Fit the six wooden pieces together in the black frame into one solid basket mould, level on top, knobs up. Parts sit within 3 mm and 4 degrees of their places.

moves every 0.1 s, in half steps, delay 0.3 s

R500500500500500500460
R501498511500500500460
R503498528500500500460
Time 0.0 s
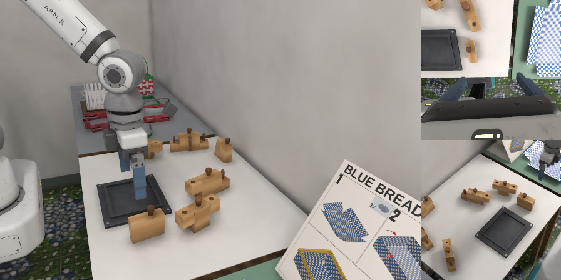C524 R460586395499600500547501412110e388468403

R507500555500500500464
R512506582
R515510605500502500500
R517512618502504499500
R518514622502506499500
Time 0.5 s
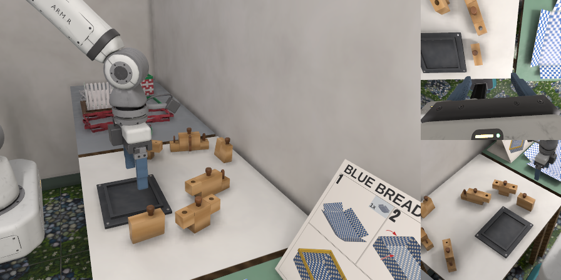C524 R461586403499600500547500412082e388468404

R516518623502506499500
R518518622502506499500
R518518622503508501500
R518518622503508501500
R517520625502508499500
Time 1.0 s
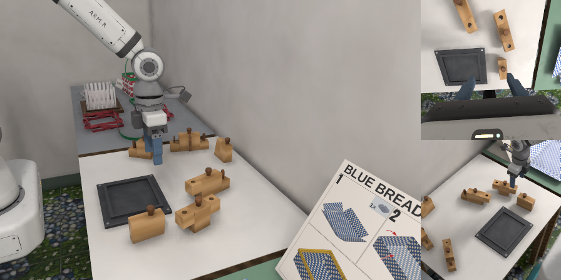C524 R464590434500600500543500410069e396470412

R517520625502508499500
R518520622502508499500
R518520622502508499500
R518520622502508499500
R518522622500508500500
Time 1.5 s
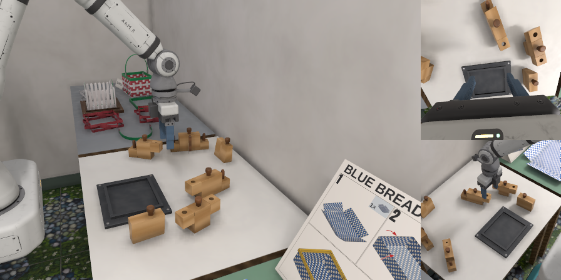C524 R468595467500600500536500407069e407476427

R518522622501506502500
R518522622503506501500
R518522622502508499500
R518524622502508499500
R518526622502506499500
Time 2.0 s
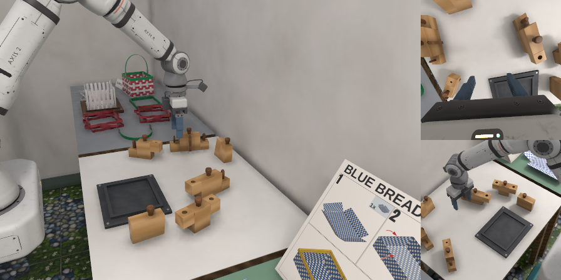C524 R472601500499600499530500405069e416487446

R517526618502506499500
R516528616
R516528607502504499500
R514528590
R510524565
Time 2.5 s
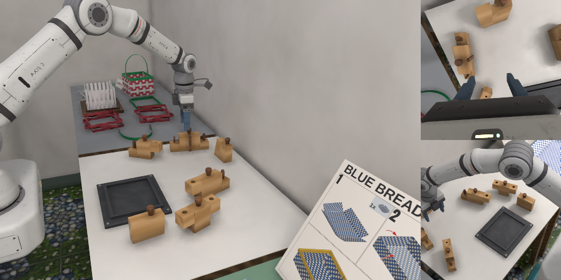C524 R476608532500600500524500403069e422506465

R506520542
R503512523
hold
R500500500
hold
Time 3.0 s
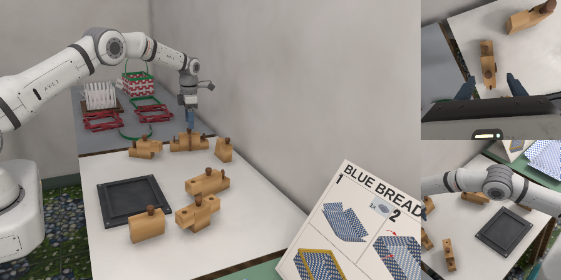C524 R478614551500600500523500403069e425528479

hold
R499510498
R498528496
R498546496
R497554499498498501500
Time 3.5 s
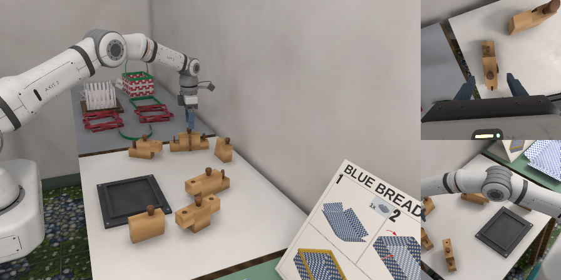C524 R479615551500600500523500403069e425529479

R497550499
R500544500500500500460
R500530500502500499460
R500518500500500500460
R500508500500500500460
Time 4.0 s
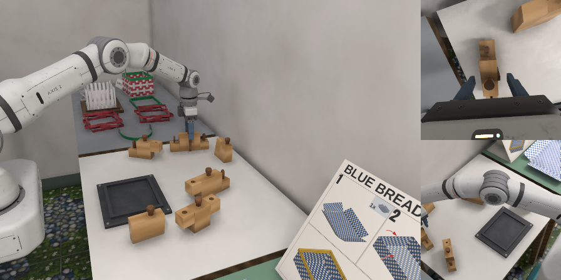C524 R478627551500600499523500403069e426534481

R500502500500500500460
R499500498500500500460
R500500500500500500490
R500500500500500500490
R500500500500500500490
R499488498
R499468498
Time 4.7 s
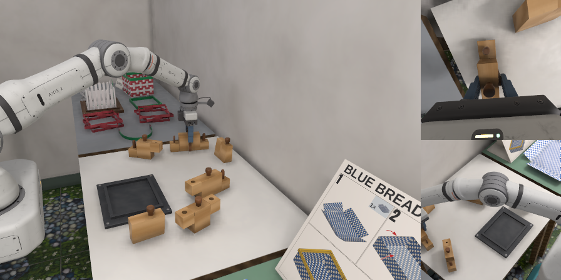C524 R478631551500600500523500403041e427536481

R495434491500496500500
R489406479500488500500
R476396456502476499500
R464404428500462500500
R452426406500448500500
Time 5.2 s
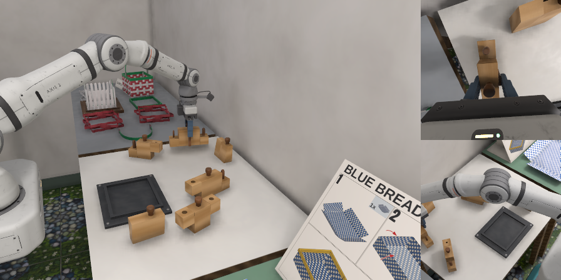C524 R477622550500600500526500403041e426532480

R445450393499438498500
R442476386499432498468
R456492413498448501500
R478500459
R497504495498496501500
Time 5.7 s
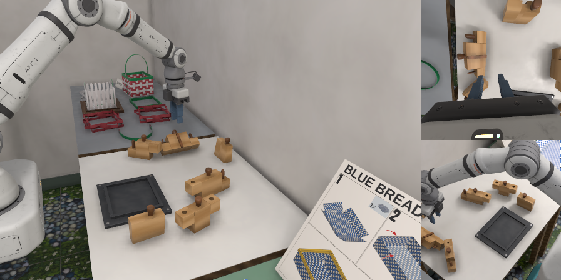C524 R467602527501600501564500423031e416501464

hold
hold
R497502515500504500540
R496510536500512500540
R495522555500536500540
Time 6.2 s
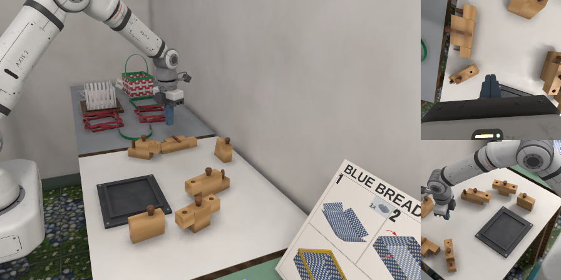C524 R463602519501600501576500435000e412493457

R495530566500560500540
R496534568500578500534
R495534564501586502500
R494532560503590501500
R493532558502592499500
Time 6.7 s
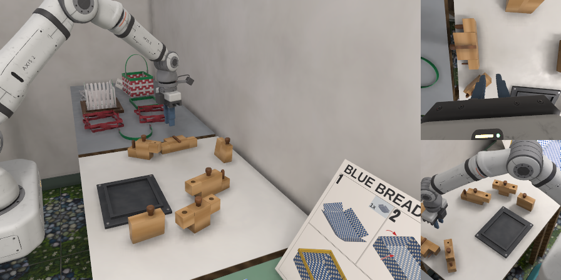C524 R461607532501600500551500414026e414499464

R494534557500592500500
R495536559503592501500
R495536559503590501500
R494536557503588501500
R494538560502578499500
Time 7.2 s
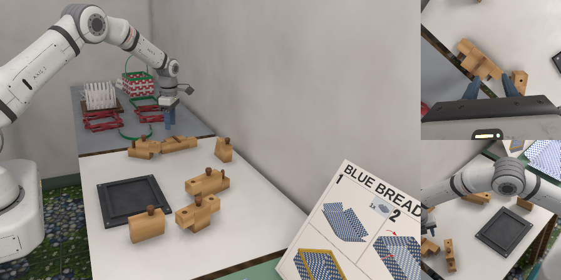C524 R460616548500600499471499404047e415513476

R496540561502562499500
R496536548500538500500
R496526531500516500500
R499512514
hold
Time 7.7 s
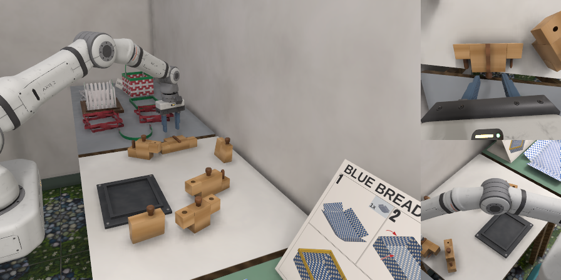C524 R458626563500600500417500445047e416531486

hold
hold
hold
R499514498
R499528498
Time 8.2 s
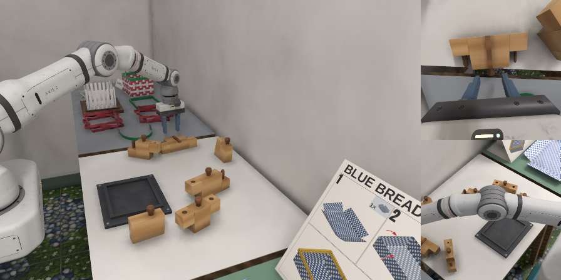C524 R458629566500600500415500448047e416538489

R499538498501500502500
R500540500
R499534498
R498522501
R498510501
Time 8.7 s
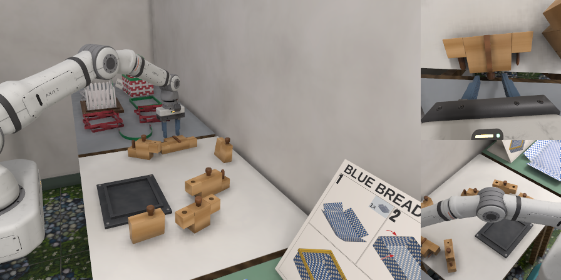C524 R457635566500600500415500448047e416540490

R500504500
hold
R499498498500500500497
R499498498500500500496
hold
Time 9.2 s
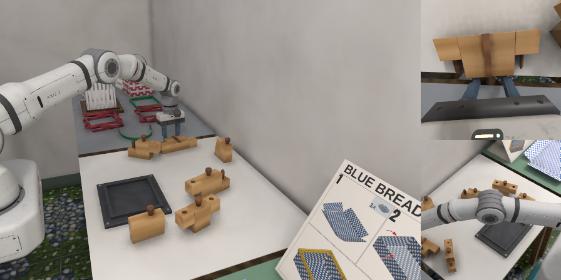C524 R457639566500600500415500448047e417544490

R500500500500500500497
hold
R500500500500500500497
hold
R500500500500500500497
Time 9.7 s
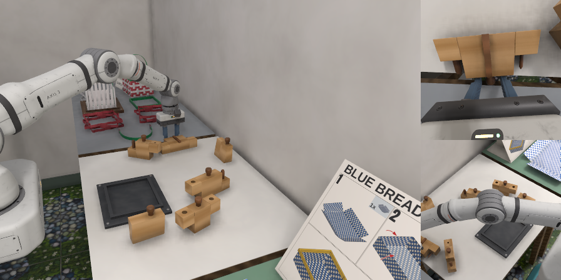C524 R457639566500600500415500448040e417543490

hold
R500500500500500500497
hold
R500498500500500500497
hold
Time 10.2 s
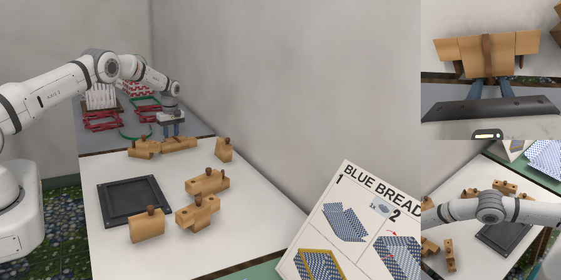C524 R457639566500600500415500448031e417544490

R500498500500500500497
hold
R499500498500500500497
hold
R500500500500500500497
